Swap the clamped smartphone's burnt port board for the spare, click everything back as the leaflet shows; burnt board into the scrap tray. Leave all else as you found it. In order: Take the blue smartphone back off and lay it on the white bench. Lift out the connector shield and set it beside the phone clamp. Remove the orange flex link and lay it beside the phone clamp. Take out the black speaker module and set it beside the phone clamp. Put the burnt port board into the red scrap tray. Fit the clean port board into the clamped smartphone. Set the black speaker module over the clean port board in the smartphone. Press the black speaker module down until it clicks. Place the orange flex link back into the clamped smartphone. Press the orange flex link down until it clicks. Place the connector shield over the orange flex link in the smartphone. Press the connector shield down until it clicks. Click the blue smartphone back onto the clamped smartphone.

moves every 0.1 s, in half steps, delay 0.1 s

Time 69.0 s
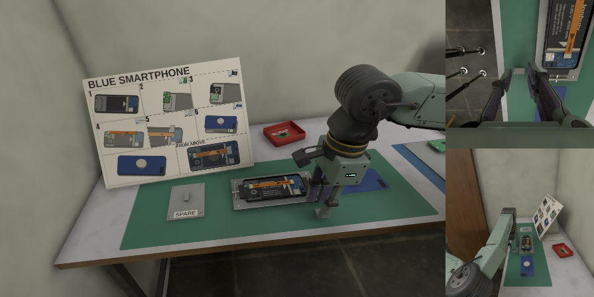C537 R542599328490599500493500600031e635557314

hold
R500512500
R500522500500502500500
R500524500
R500516500
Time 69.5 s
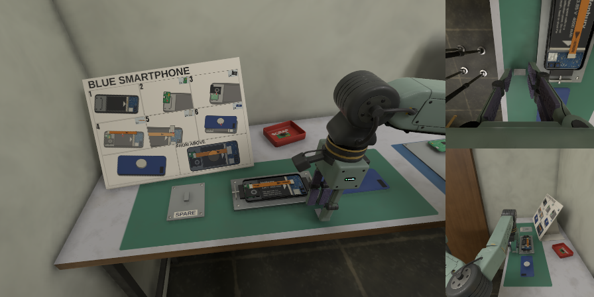C537 R542602328490599499494500600031e636559315

R500508500
R500506500
hold
hold
R500502500500500500489
hold
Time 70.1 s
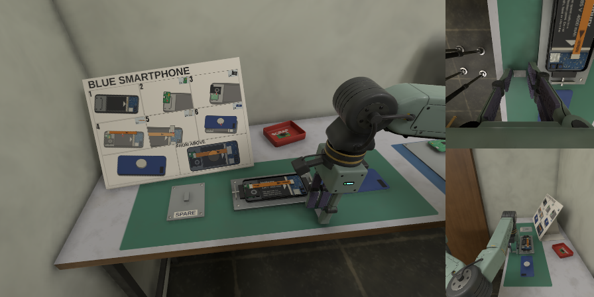C537 R542603328490599500494500600031e636560315

hold
R500502500
hold
R500498500
R500494500498500499496
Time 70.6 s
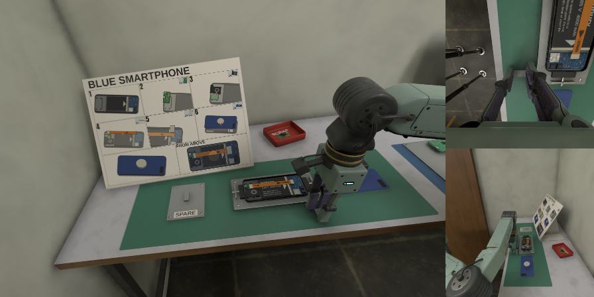C537 R542603328490599500494499600023e636560315

R500488500
R499482504
R493476517
R485474533
R475480555
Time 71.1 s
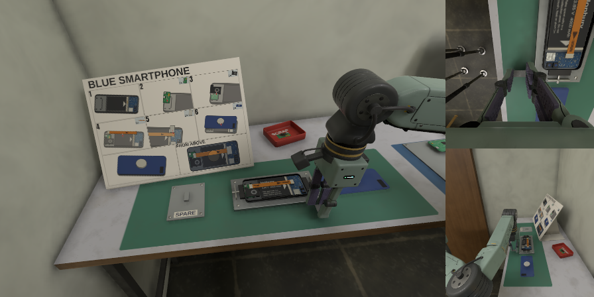C537 R541599330490599499494500600023e633557316

R468488572
R465498576502498501500
R469502570
R476506552
R484504535
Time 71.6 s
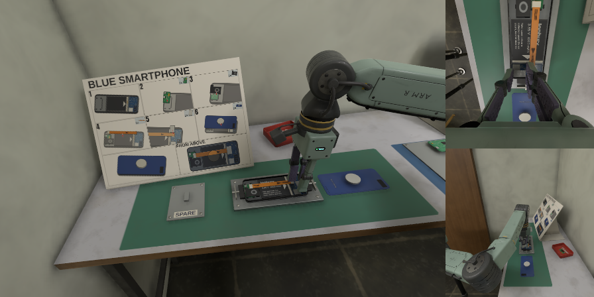C537 R533597348490600499493501600023e622556321

R493502517
hold
hold
hold
R500506500
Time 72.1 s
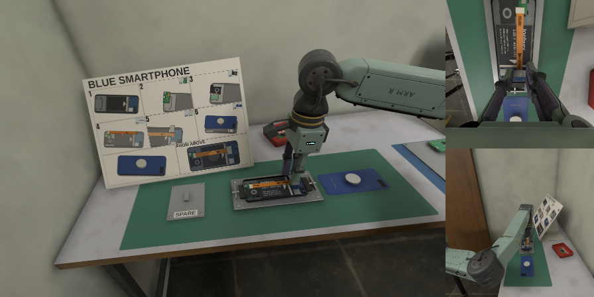C537 R532598351490599500493500600023e621556321

R498512499
R498512499
R500508500
R500504500
R500504500
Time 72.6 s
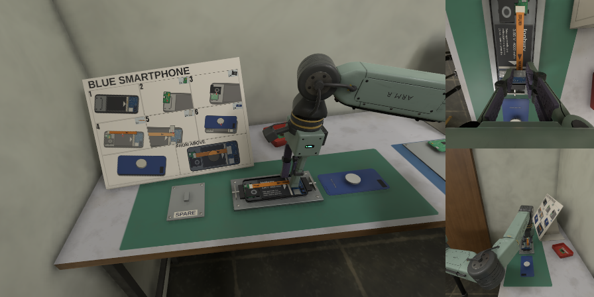C537 R532600351490599500493500600023e622558322

hold
R500500500500500500510
R500500500500500500505
hold
hold
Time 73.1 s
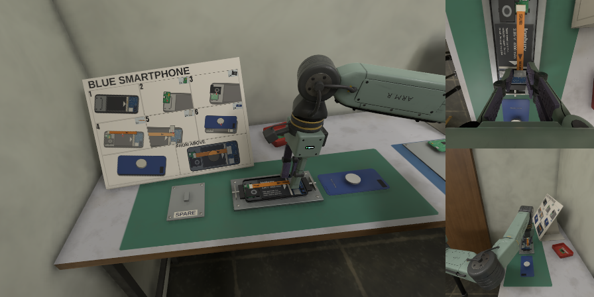C537 R532600350490599499493500600032e622558322

hold
hold
hold
hold
hold
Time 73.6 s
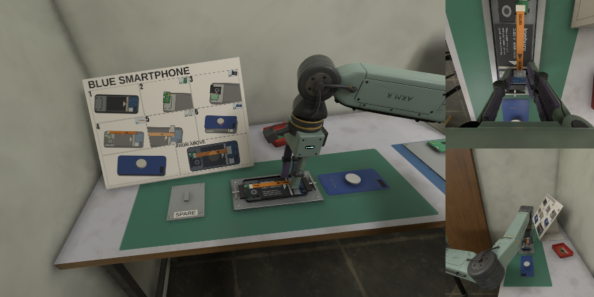C537 R532600350490599499493500600028e622558322

R500494500
R500488500
R500484500
R497488497
R489494487
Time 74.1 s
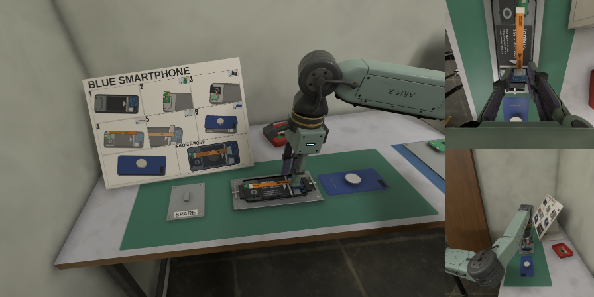C537 R532597350490599500493500600029e621556321

R481498478
R480502476
R482504481
R489508487
R495510495
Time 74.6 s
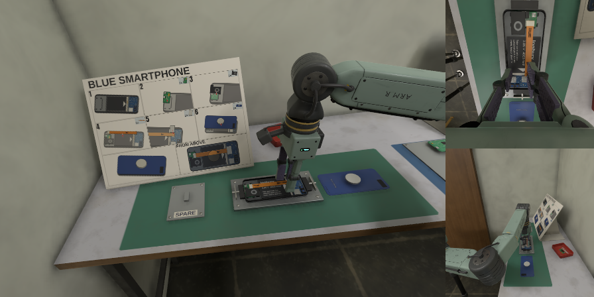C537 R527598345490599500493500600029e619556322

R500514500
R499514502
R500514500
R500518500
hold
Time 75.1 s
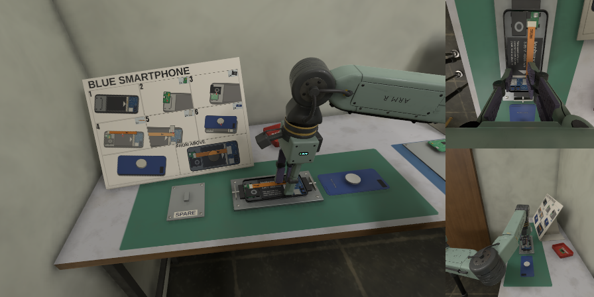C537 R527600346490600501493499600028e619556322

hold
R501506498
R501498498e499508502
R501490498
R500486500
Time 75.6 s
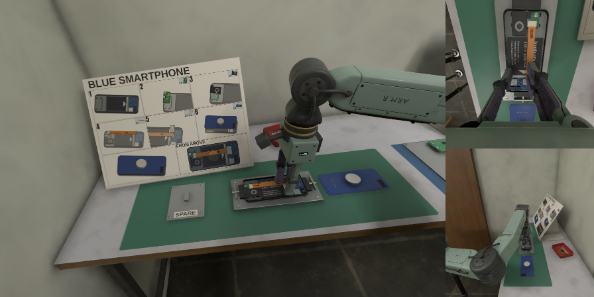C537 R527599345490600500493499600029e619557322

R500488500
hold
hold
hold
R506494500502516501521
R515488500501532502500
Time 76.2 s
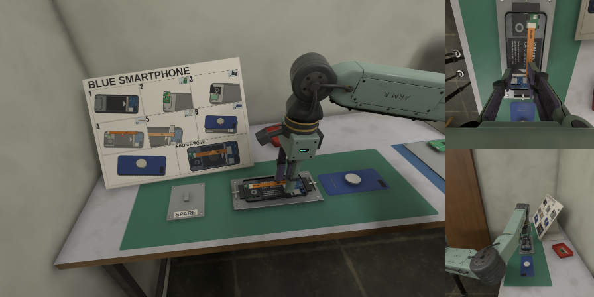C537 R527597345490599500494500600029e619556322

R524484502503540505500
R532486502503542505500
R536488503505540503500
R539488502503540503500
R539490502503538505500
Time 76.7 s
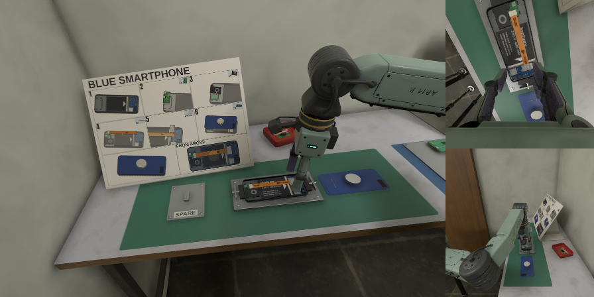C537 R535594346488599507529497596050e628552317

R540492504503540505500
R540494504503540503500
R540494504503540503500
R539496502503538505500
R539498502503538505500
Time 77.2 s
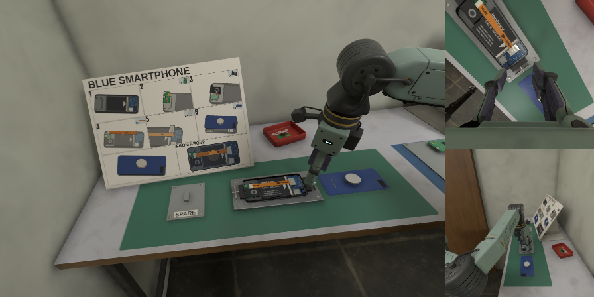C537 R545592347488598515561496579050e638549310

R541500503503540503500
R540502504503540503500
R538504504503540503500
R538506504503540503500e527498476
R539508502503540503500
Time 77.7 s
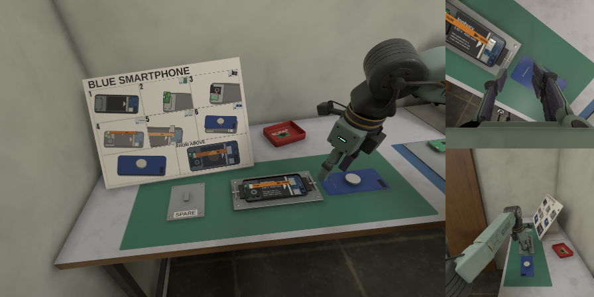C537 R555592348491597522585496552050e646547303

R539510502503538505500
R538510504505538505500
R538510504505538503500
R534510503503536503500
R528508503501530502500
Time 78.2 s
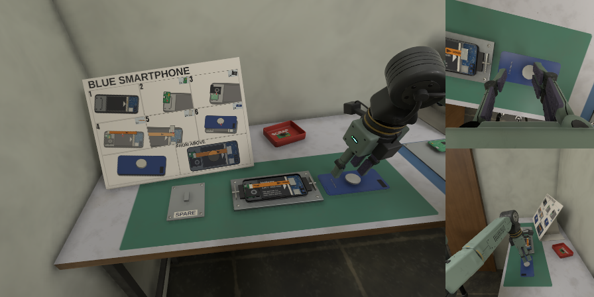C537 R565595348496596528598499520050e652546297

R520506503501520502500
R512504501502512501500
R506502500500506500500
hold
hold
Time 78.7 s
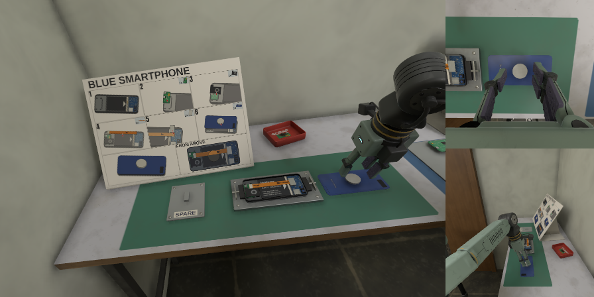C537 R569596349498596529600500506050e653545295

hold
R499516502492500500496
R499532502486500498500
R499532502
R500518500
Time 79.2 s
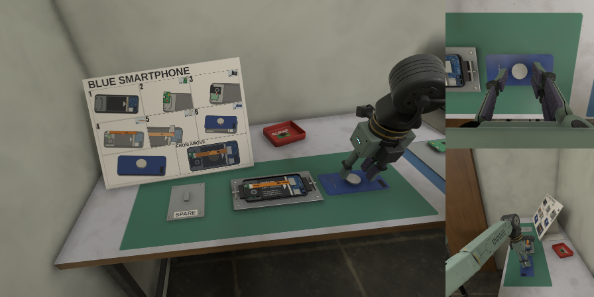C537 R569600349499597523600500506046e652547297

R500508500
R500506500
hold
hold
R500500500500500500474
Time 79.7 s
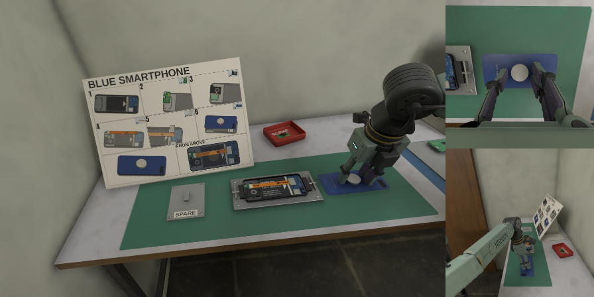C537 R569602349499597523600500506046e652548298

hold
hold
hold
hold
hold
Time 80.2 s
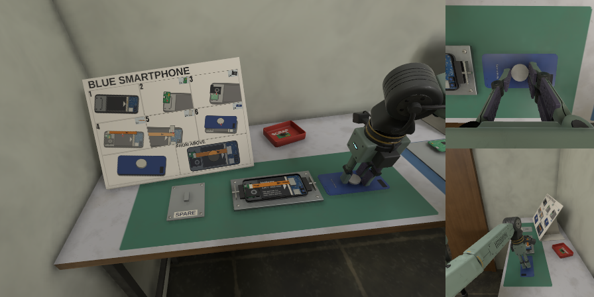C537 R569602349499597523600500506032e652548298

hold
hold
hold
R500496500
R500490500
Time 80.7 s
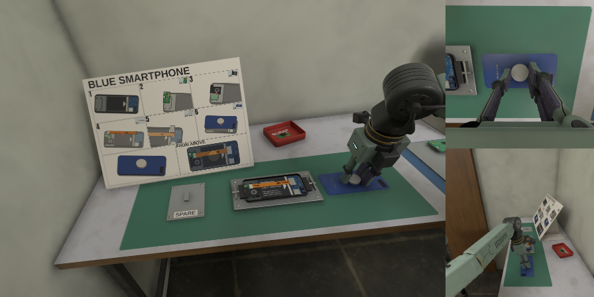C537 R569602349499597523600500506032e652548298

R500482500
R500476500
R500472500
R498472499
R482478499
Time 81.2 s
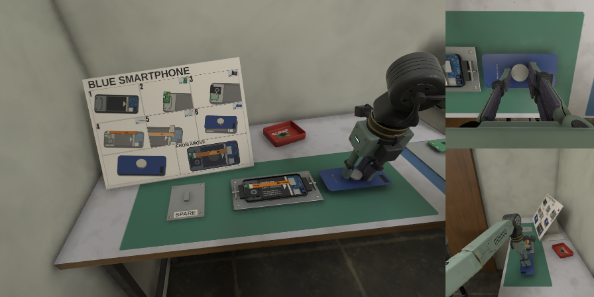C537 R569597349499597523600500506032e651545297

R461486498
R435492497
R416494496
R400496494e424494559
R390500493e415520571
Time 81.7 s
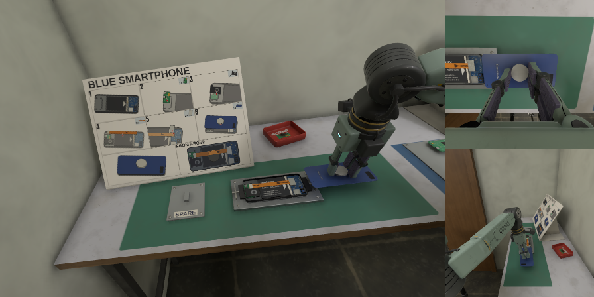C537 R554593348499597523600499506032e638541307

R388504495499500502500e408522567
R388508493e405508553
R400508494e411496538
R417508494e424496527
R443506497
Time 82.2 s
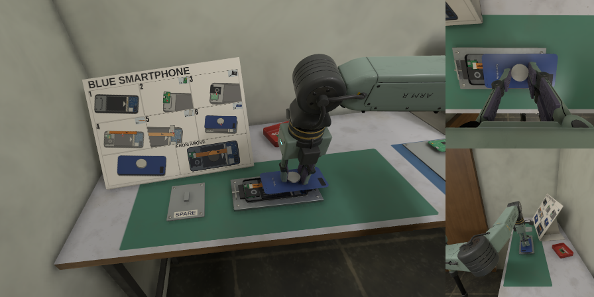C537 R527595347499598522600499506032e615543320

R463504498
R482502499
hold
hold
hold
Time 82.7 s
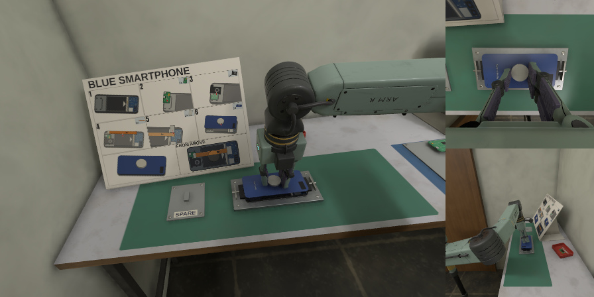C537 R520596346498597522600500506032e610543321

R502504499
R502508499
R500510500500502500500
R500510500
R500510500
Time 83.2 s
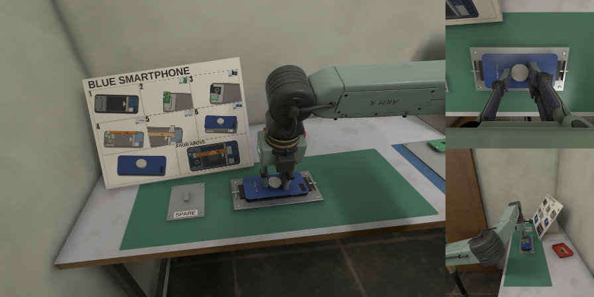C537 R520597346499597522600500505032e611544321

R500512500
R500518500
R500524500
hold
hold
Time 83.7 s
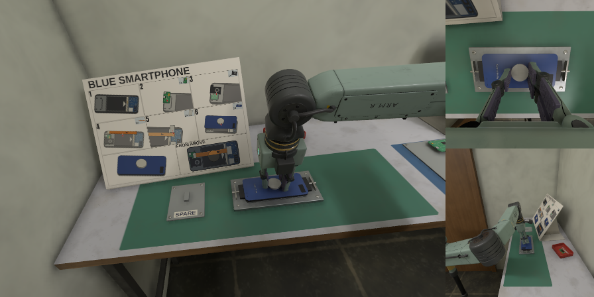C537 R520598346499597524600500505032e611544321

R502514501
R502508501
R502504501
R500502500
R500500500
hold
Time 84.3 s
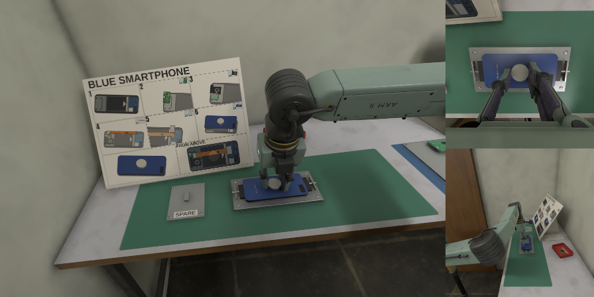C537 R520598346499597523600500505032e611544321

hold
R502500501500500500516
hold
hold
hold
hold
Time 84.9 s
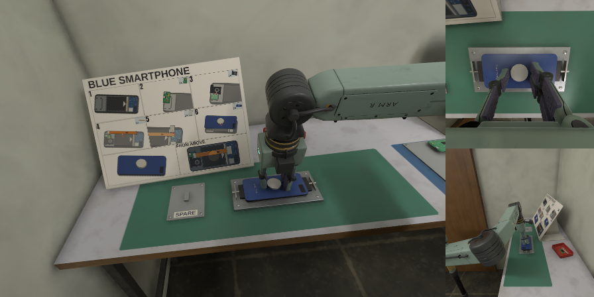C537 R520598346499597523600500505047e611544321

hold
R498498499
R498492499
R500482500
R500474500
R502454494502500501540
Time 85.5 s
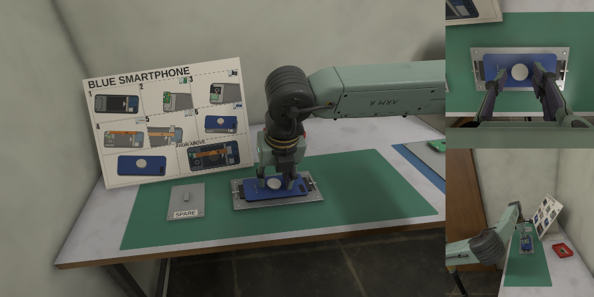C537 R520596346499597523600500505048e611542321

R501424482506498500540
R503406464511498499540e497470487
R502408445510500501536e496482493
R503432441510500501500e498482491
R503452443508500500500e499472487
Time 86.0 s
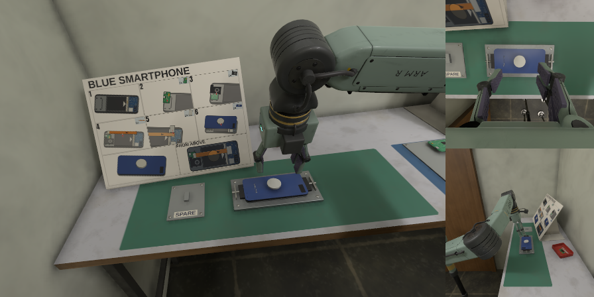C537 R521576338498596529600501506075e611535318

R505470452506500500500e501476488
R503484466504500499500
R503496482
R500500494
hold
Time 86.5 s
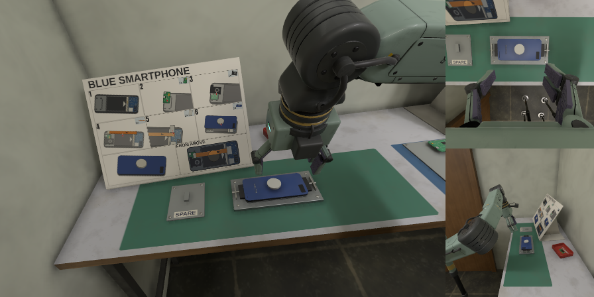C537 R522570328498594534600500506090e611532316

hold
hold
hold
hold
hold
